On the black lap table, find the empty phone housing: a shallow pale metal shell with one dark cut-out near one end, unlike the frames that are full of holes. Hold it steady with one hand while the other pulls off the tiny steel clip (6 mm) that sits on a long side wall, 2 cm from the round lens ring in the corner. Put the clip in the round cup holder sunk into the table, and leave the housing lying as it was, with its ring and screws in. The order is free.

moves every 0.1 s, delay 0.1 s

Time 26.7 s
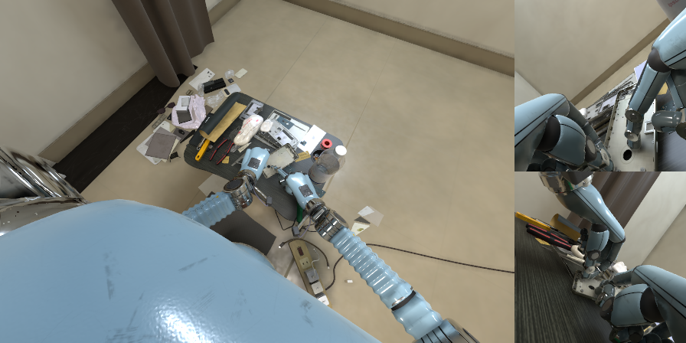C568 R523659300482597515465479591000t534619586i532667627m506563569r491558562l479558556e580589202 L503653321503599516465516408000t518420626i518408626m507430574r490437564l479438556e425599238

Ri498482509 L500503500499498498500
hold
L500504500500500500500
hold
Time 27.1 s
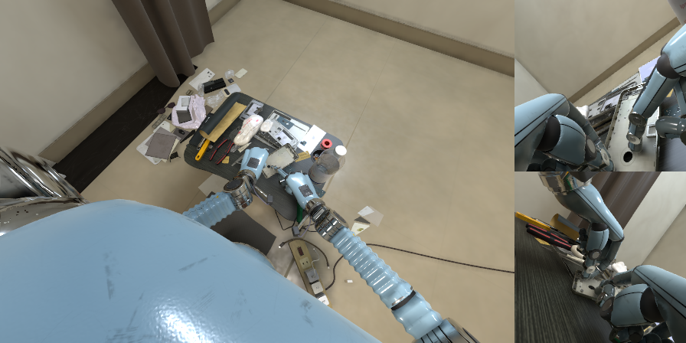C568 R523659300482597515465479591000t534619586i532667627m506563569r491558562l479558556e580589202 L503653321506599515469516406000t518420626i518408626m507429574r490437564l479438556e426599238

hold
hold
hold
L499503499
Ri497482508
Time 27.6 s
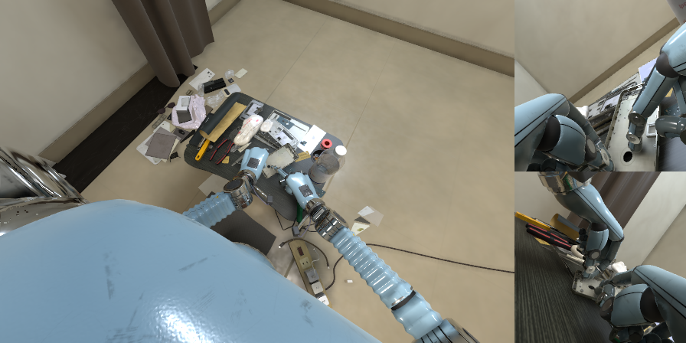C568 R523659300482597515465479591000t534619586i532667627m506563569r491558562l479558556e580589202 L503653321506599515468516407000t518419626i518408626m507430574r490437564l479438556e426599238

hold
L500504500
hold
Ri497482509
L499503499
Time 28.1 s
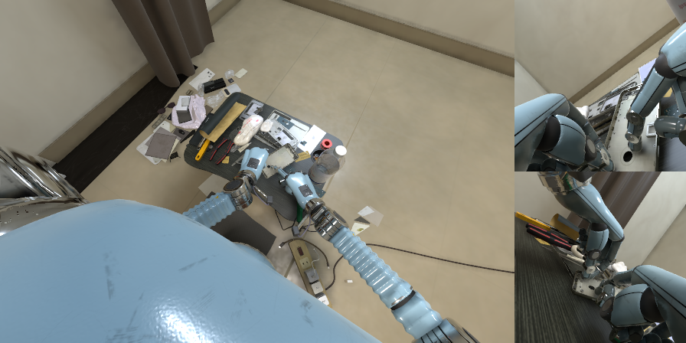C568 R523659300482597515465479591000t534619586i532666627m506563569r491558562l479558556e580589202 L503653321506599515468516407000t518419626i518408626m507430574r490437564l479438556e426599238

hold
hold
L499502500
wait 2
L499502499
L499501499
Ri498482510
Lt498496499
hold
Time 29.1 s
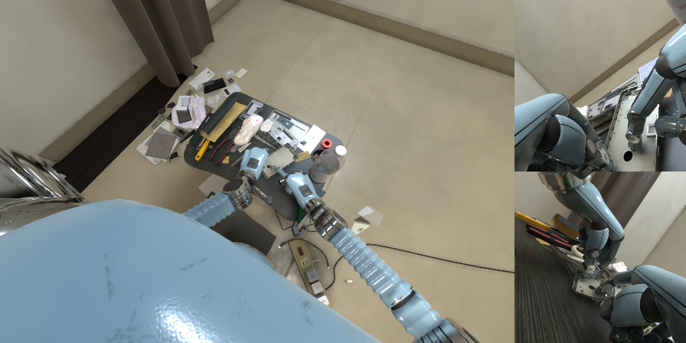C568 R523659300482597515465479591000t534619586i532667627m506563569r491558562l479558556e580589202 L502653321506599515468516407000t518419626i518407627m507430574r490437564l479438556e426599237

hold
Ri497482509 L500501500
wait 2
L500500501500508500500
L500500501500515499500r500500499
L499500501500518498500
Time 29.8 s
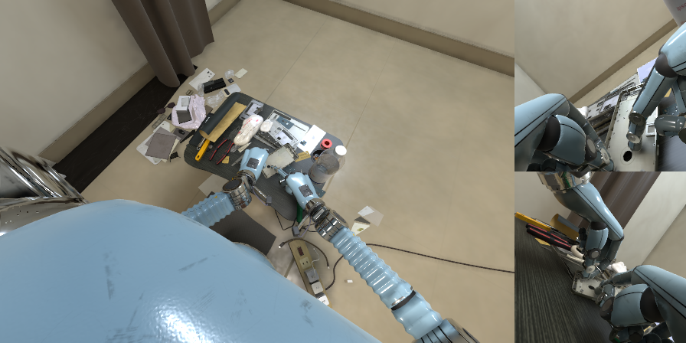C568 R523659300482597515465479591000t534619586i532667627m506563569r491558562l479558556e580589202 L502653321506599515464516408000t519419626i518407627m507430574r490437564l479438556e423598239

Ri497482508 L499501501499518499500
L500501502499515499500
L500502502499511499500
L500503501500507500500
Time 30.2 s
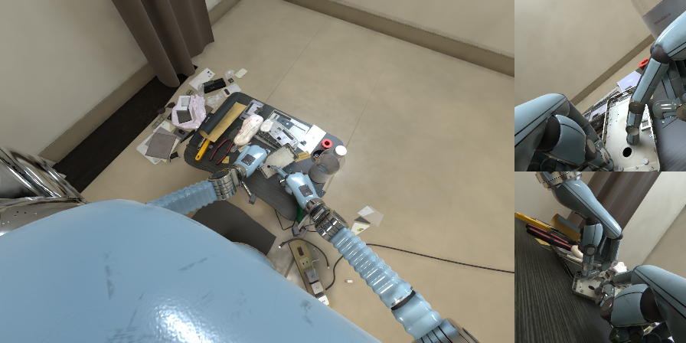C568 R523659300482597515465479591000t534619586i532666627m506563569r491558562l479558556e580589202 L502653321511599512443516420000t519419626i518408627m507430574r491437563l479438556e411594252

Li500502500
L500504500499500500500
Ri498483509
hold
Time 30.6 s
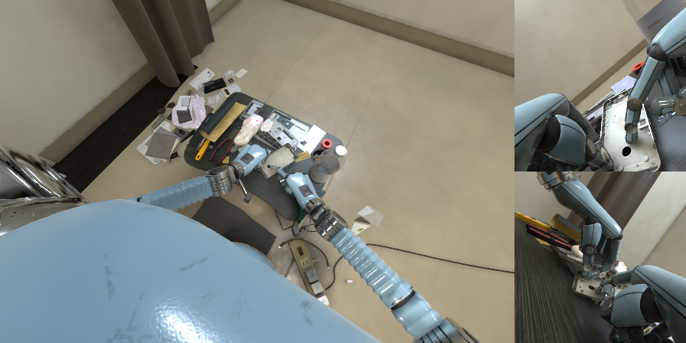C568 R523659300482597515465479591000t534619586i532666627m506563569r491558562l479558556e580589202 L503653321512599511438516423000t519418626i518408626m507430574r491437563l479438556e409592256

L500504500500500500500
hold
hold
L500502500
L500501499
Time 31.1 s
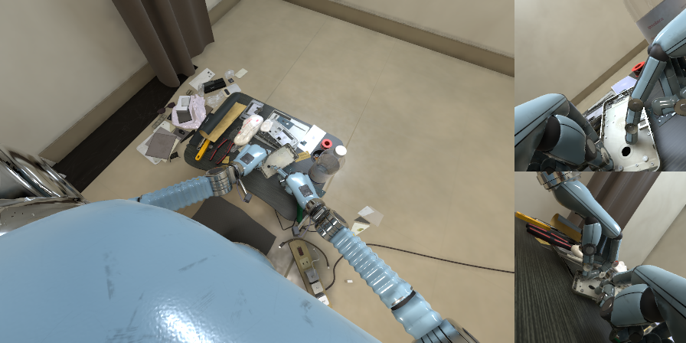C568 R523659300482597515465479591000t534619586i532667627m506563569r491558562l479558556e580589202 L503653321512599511438517423000t519418626i518408626m507430574r491437563l479438556e409592256

Ri497482509
L500502499
L500503499
L500504500
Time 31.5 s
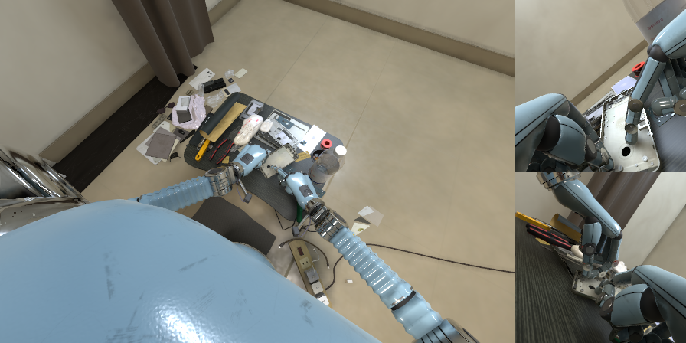C568 R523659300482597515465479591000t534619586i532667627m506563569r491558562l479558556e580589202 L502653321512599511438516423000t519418626i518408627m507430574r491437563l479438556e408592255

L500504500
hold
hold
L500502500498505501500m501502498
L500500501497510502500m501502497r499499498l501500499
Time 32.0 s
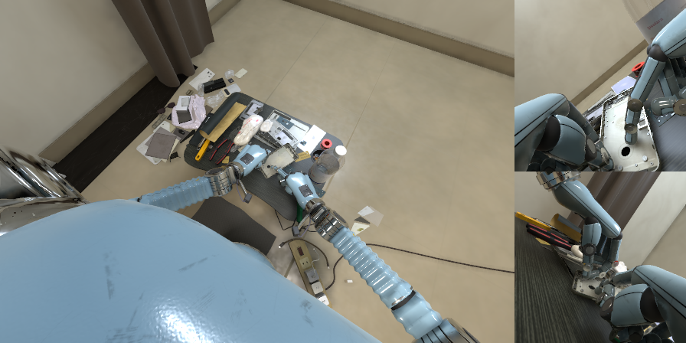C568 R523659300482597515465479591000t534619586i532667627m506563569r491558562l479558556e580589202 L503653321512599511438517423000t519418626i518408627m507430574r491437563l479438556e409592255

Ri497481509 L501500502496512502500t497498499i500502500
L501500501496511502500t497499499i500501500
L500500501498507501500m501502498r500500501
L500500501499503500500t497500500m501502499l501501501
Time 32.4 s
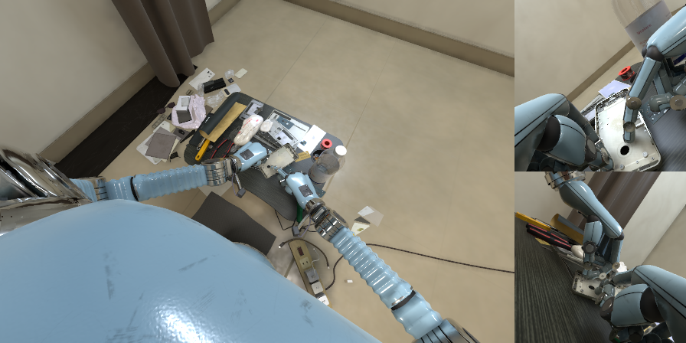C568 R523659300482597515465479591000t534619586i532666627m506563569r491558562l479558556e580589202 L503653321511599505426511433000t519417625i518408627m507430574r490437562l479438555e403586270

Li500501500m501501500r500500502l501501502
Lr500500502l501501502
Ri497483509 Lm500502501r500500502l501500502
Lr500500502l501500502
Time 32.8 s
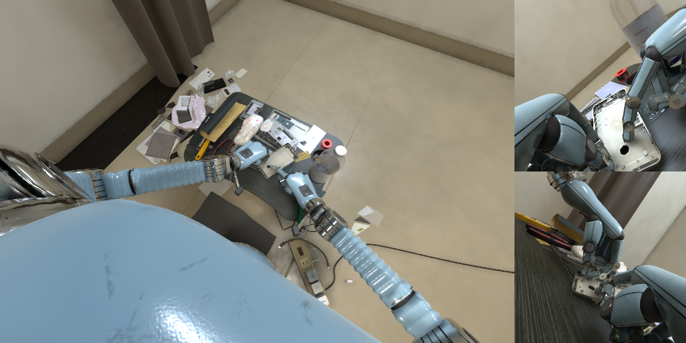C568 R523659300482597515465479591000t534619586i532667627m506563569r491558562l479558556e580589202 L503653321511599504425511435000t519420626i518407627m506430575r491437565l479439557e403584272

Lm501502502
Ri498482509 L500502500501501499500i500501500
L500503499502501498500r499500501l501500501
hold
L500504500501501499500
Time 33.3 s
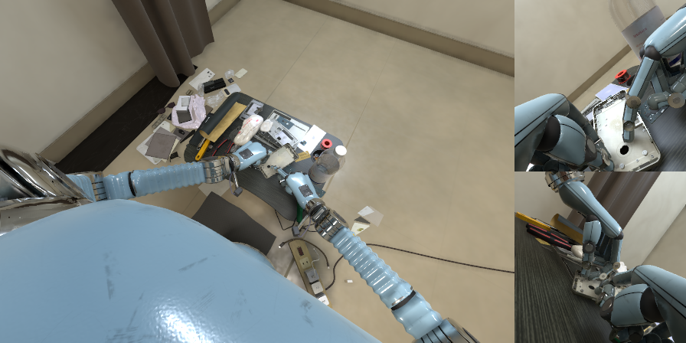C568 R523659300482597515465479591000t534619586i532667627m506563569r491558562l479558556e580589202 L503653321512599505424513436000t519420626i518407628m507430575r490437567l479439559e403585271

hold
L500505500m500502502
hold
Ri497482509
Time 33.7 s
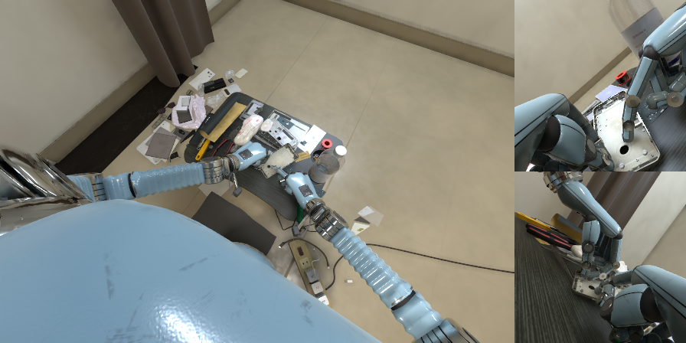C569 R526663301482597515465479591000t534619586i532667627m506563569r491558562l479558556e583593203 L505657322513599506424514437000t519420626i518407628m506430575r490437567l479439559e405589271

L500505501
hold
hold
L501503501498502501500
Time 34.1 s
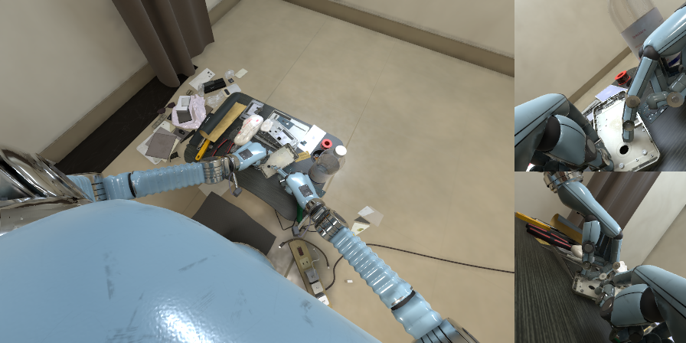C569 R526663301482597515465479591000t534619586i532667627m506563569r491558562l479558556e583593203 L505657322513599506424514437000t519419626i518407628m506430575r490437567l479439559e405589271

L501502501496504502500
L501502501496504502500
L501502501497503501500
L501503501
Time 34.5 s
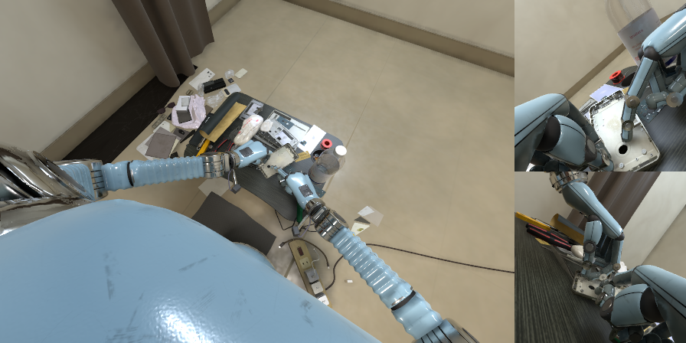C568 R523659300482597515465479591000t534619586i532667627m506563569r491558562l479558556e580589202 L503653321511599501421509440000t519420626i518407628m506430575r490437567l479439559e402582277

hold
L500504501t498498499
hold
Lm501501502
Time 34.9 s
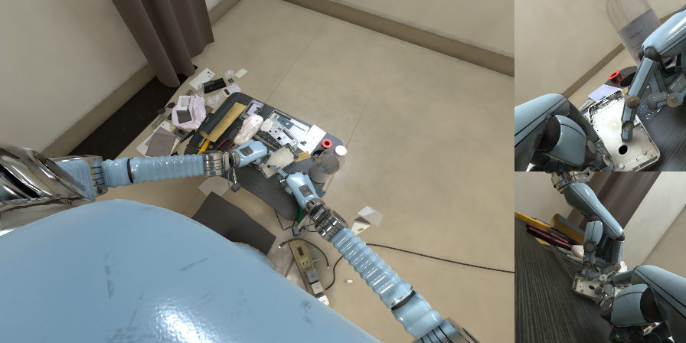C568 R523659300482597515465479591000t534619586i532667627m506563569r491558562l479558556e580589202 L503653322511599500420509441000t519420626i518407628m506431576r490437567l479439559e402581279

hold
hold
L501502501498498502500
L501500501495496504500e503496514
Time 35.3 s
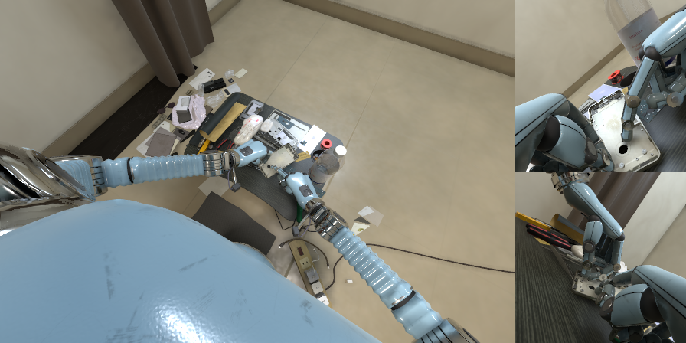C569 R526663301482597515465479591000t534619586i532667627m506563569r491558562l479558556e583593203 L505658322510599500420508440000t519420626i518407628m506431576r490437567l479439559e405585280

Ri498481509 L502500502493493505500
L501500503492489506500
L501500502493487504500
L500501501496488501500
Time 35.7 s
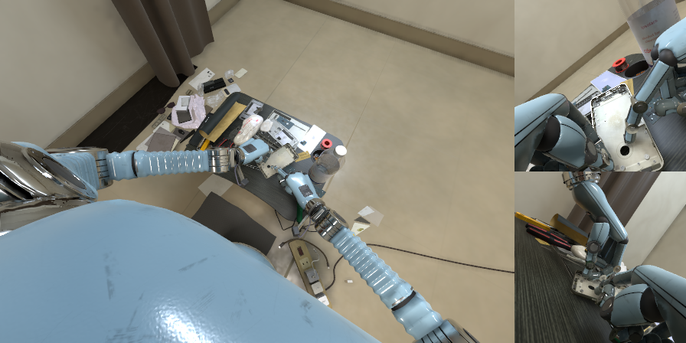C568 R521664302482597515465479591000t534619586i532666627m506563569r491558562l479558556e578595204 L501659324504599490429496430000t519419626i518407628m506431576r490437567l479439559e402586286

L500502501498493500500
Ri497482508
hold
Ri497483508
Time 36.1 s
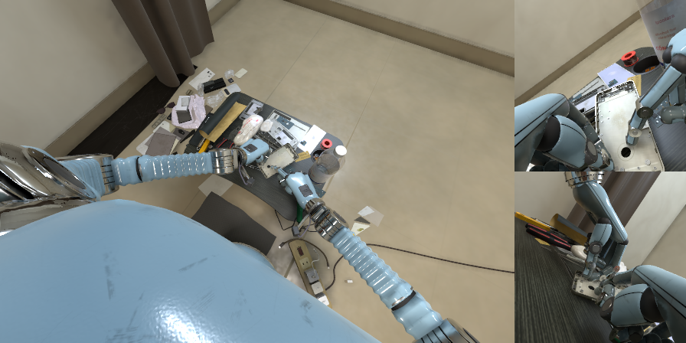C568 R521664302482597515465479591000t534619586i532666627m506563569r491558562l479558556e578595204 L501659324504599488436493424000t519420626i518407628m506431576r490437567l479439559e404589283

hold
hold
Ri498482509
L500502500m500500502
Li501501499
Ri498483509
hold
L500502500m500501501
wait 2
Ri497482510
hold
L500502499m500500502
Ri497482509 L499502499t498499499
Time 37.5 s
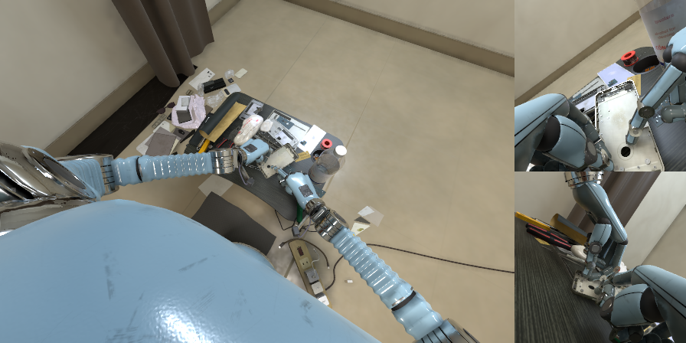C568 R521664302482597515465479591000t534619586i532667627m506563569r491558562l479558556e578595204 L501659324504599488435493424000t519420626i519406627m506431576r490437567l479439559e404589283

L499502499
Lt498499499
hold
Ri497483508 Lm501500501
hold
Ri497482508 Li499501500
Lm501500501
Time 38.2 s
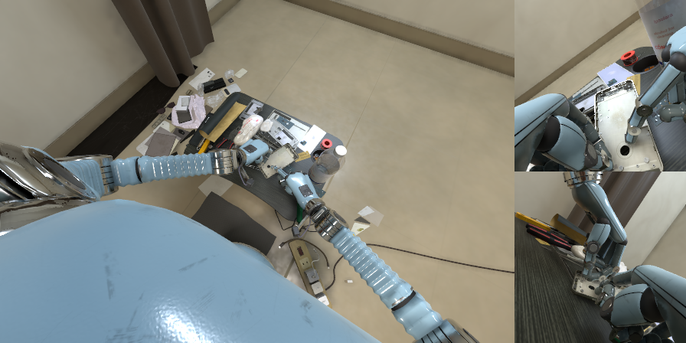C568 R521664302482597515465479591000t534619586i532667627m506563569r491558562l479558556e578595204 L501659324504599488435493424000t519418625i519407627m506432577r490437567l479439559e404589282

hold
L499502499
Ri498483509
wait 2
L499500500502500497500t498497499i499500500r500500501l501500501
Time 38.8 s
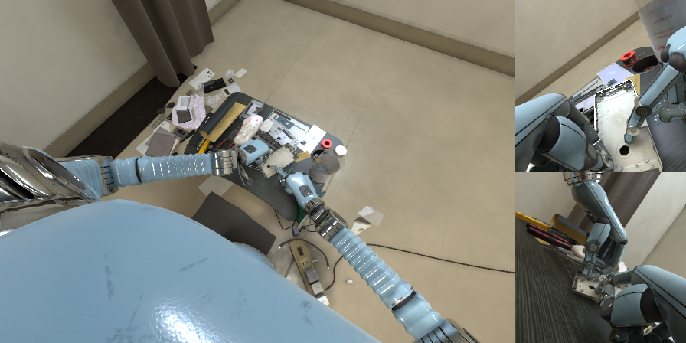C568 R521664302482597515465479591000t534619586i532667627m506563569r491558562l479558556e578595204 L501659323504599488435494424000t519418625i518406627m506432577r490437567l479439559e404589282

L499499500504500495500t497503501i499496500m501499503r500500502l501500502
Ri497482509 L499498500507500493500t497506501i498492500r500500503
L500499499509499491500t497507501i499491500r500500503l501500502
L499500498510497491500m501499503l501500502
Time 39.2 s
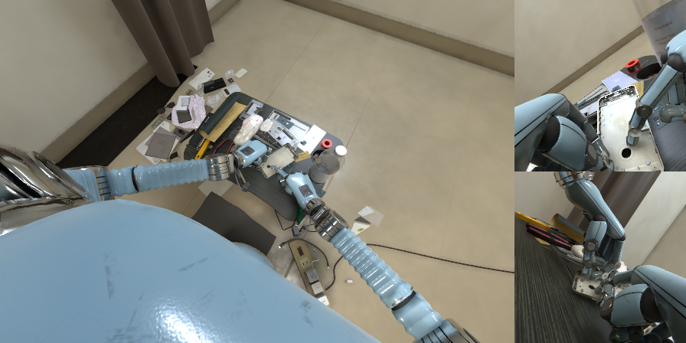C568 R521664302482597515465479591000t534619586i532667627m506563569r491558562l479558556e578595204 L501658324513599496435505424000t519421626i517400627m506432578r490437570l479439561e402591276

L499501498510497491500m501499503
L499501498509498492500
Ri497482509 L499502498507498494500m500500502
L499502499504499497500m500500502
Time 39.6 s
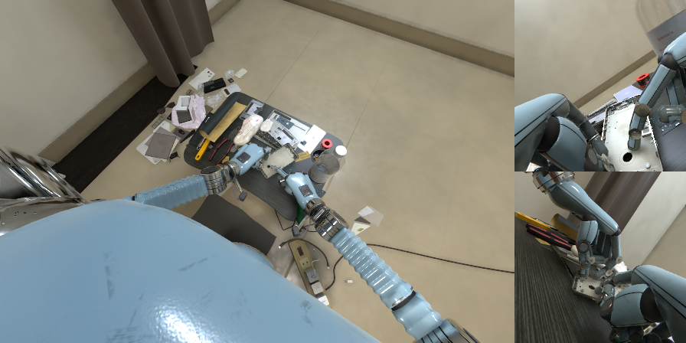C568 R521664302482597515465479591000t534619586i532667627m506563569r491558562l479558556e578595204 L501658323525596510440523424000t518425626i517396627m507431579r491437572l479440563e405597258

Ri497481509
L500503500
Lt498500500
Lt498501500
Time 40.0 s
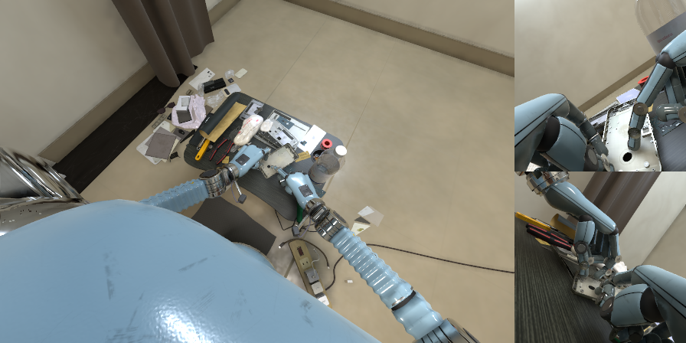C568 R521664302482597515465479591000t534619586i532666627m506563569r491558562l479558556e578595204 L501658323527596512440526424000t517425626i517396627m507431580r491437572l479440563e407598252

hold
L500502501
Ri498482509 L500502501500499500500t497501500
L500501501499498500500t497501501
L499501501498497501500t498497501i500505500
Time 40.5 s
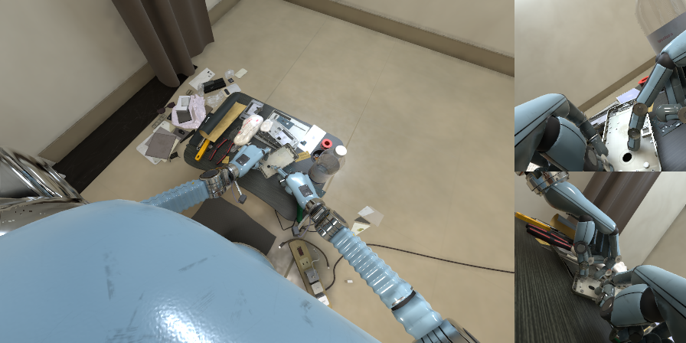C568 R521664302482597515465479591000t534619586i532666627m506563569r491558562l479558556e578595204 L501658323527596512441526424000t517425626i517396627m507431580r491437572l479440563e407598251

L499502501498496501500t499495500
Ri497482509 L499504501497495501500t500498499i500505500
L500505501496495502500t499498499i500505500e501501506
L500505501494496503500t499492498i500505500e499500512
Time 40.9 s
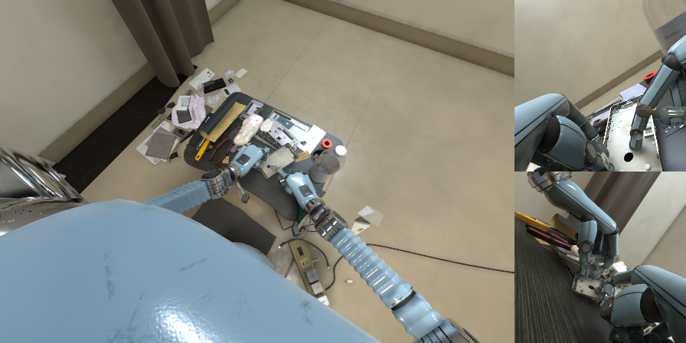C568 R521664302482597515465479591000t534619586i532667627m506563569r491558562l479558556e578595204 L500658323525596510446522419000t517423627i517400627m507429580r491437572l479440563e408599251

L500505501493496503500t499502500i501505500e499499513
L500505501494496503500i502505500m499503501e500499512
L500505500496498502500t498494498
Lt498493498i500501499m499502499r500500499l501500499
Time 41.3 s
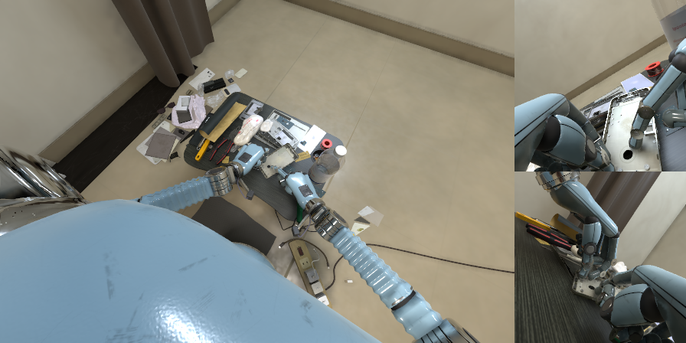C568 R523659300482597515465479591000t534619586i532667627m506563569r491558562l479558556e580589202 L502653322520598504449514415000t518426627i519405627m506429581r491437572l479440563e409592255

Lt499493498i500501499m500501496r500500496l501500497
Lt499494498i500504499l501500496
Lt499496499i500502500m500501496r500500496
Lm501501496r500500496l501500497
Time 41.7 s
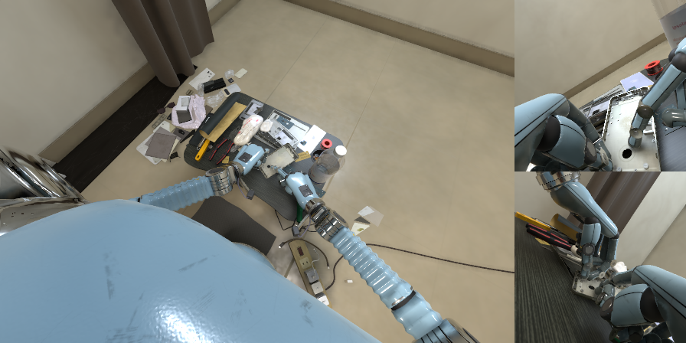C568 R523659300482597515465479591000t534619586i532667627m506563569r491558562l479558556e580589202 L502654321520598503449513415000t517419626i519406626m506430580r491437568l479439559e409592255

Li500502500m501501496l501500497
Li499502500m501501496r499499497l500499497
L500502500500499500500
L500502500499497499500
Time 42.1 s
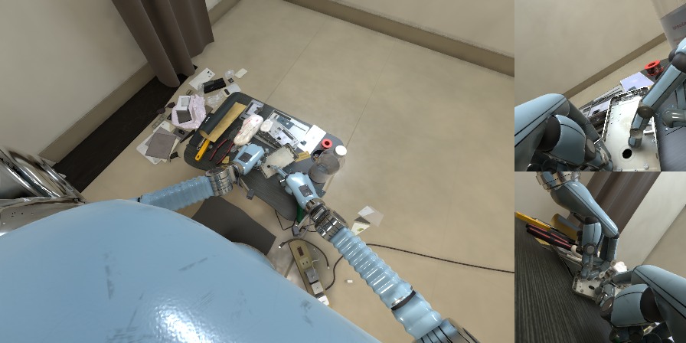C568 R523659300482597515465479591000t534619586i532667627m506563569r491558562l479558556e580589202 L502654321520598503449513415000t518419626i519406627m506429579r491437564l479439556e409592255

L500502500499494499500
Ri497483510 L500502500499492499500
L499502500499492499500
hold
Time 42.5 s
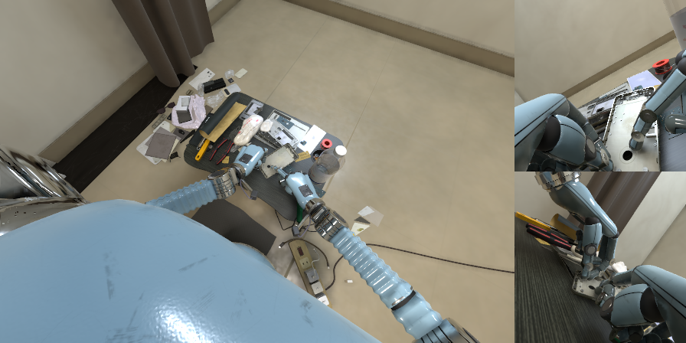C568 R523659300482597515465479591000t534619586i532667627m506563569r491558562l479558556e580589202 L502654321521598504458513410000t518419626i518406627m506429579r490437564l479438555e412594251

Ri498484508 L500502500500498500500
hold
hold
L500501500
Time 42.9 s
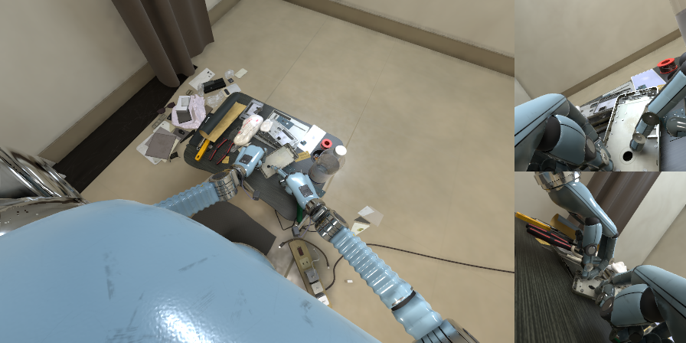C568 R523659300482597515465479591000t534619586i532668627m506563569r491558562l479558556e580589202 L502654321522598504460513409000t518419626i518406627m506429579r490437564l479438555e414595248

Ri497483508
hold
Ri497482508 L500501500i500503499
Lt497497499
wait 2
Ri498483509 L499501500t498496498i501504499m501501496
L499500499
Lt497497499i500504499
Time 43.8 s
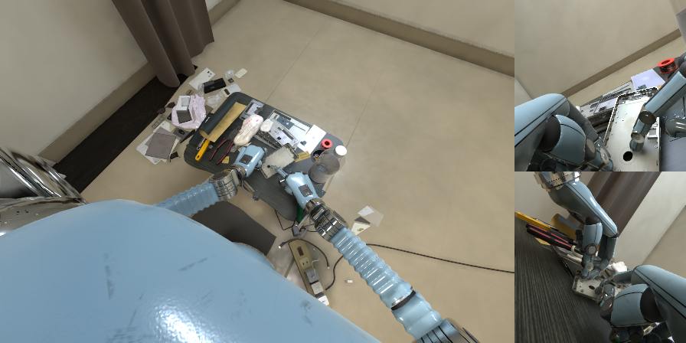C568 R523659300482597515465479591000t534619586i532667627m506563569r491558562l479558556e580589202 L502653321522598504460513409000t518418626i518406627m506429579r490437564l479438555e413595248

Lt498498499
Ri497482509 Lt498497499r500499499
Lt498498499i500504499
Ri497481510
Lt498497499
L500500500
hold
